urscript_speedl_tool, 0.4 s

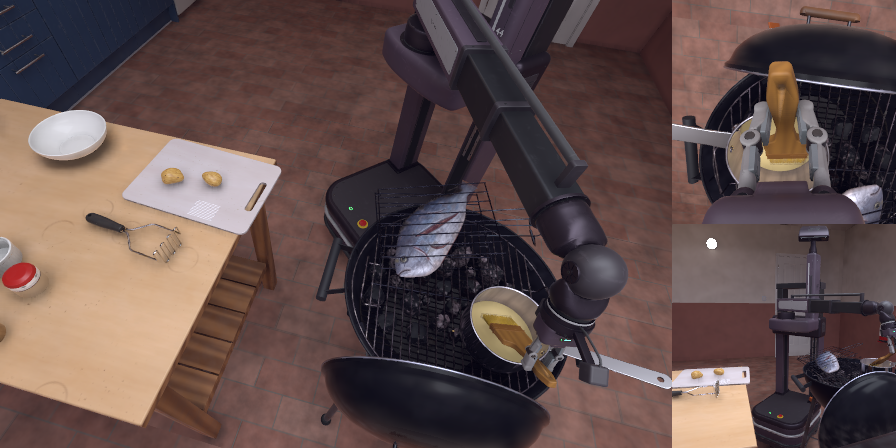R 365 590 163, -3 93 -36, -100 0 7, 20. Camera 849, 5 81 59, 100 -6 0

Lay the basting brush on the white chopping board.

speedl(in_tool([0.037, 0.001, -0.091, 0.00, -0.03, 0.00]), a=5)
rq_move(255)
